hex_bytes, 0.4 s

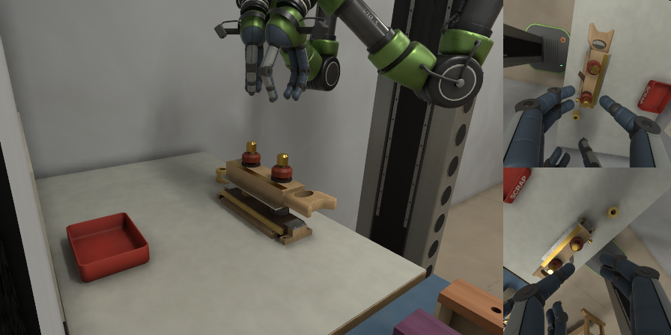R 4 76 761, 0 100 1, 7 -1 100, 36, tips 0 -27 146, 12 26 147, -12 26 147. L 64 78 668, 0 100 0, -74 0 -67, 35, tips 0 27 146, 12 -26 147, -12 -26 147. Base. Camera 1203, 1 34 94, 100 -2 0

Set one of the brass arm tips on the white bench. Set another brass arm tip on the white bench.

7EF81A7F2807803800B718008008008008008008008008007F77E27F57F9802800B6F80080080080080080080080080090792A834
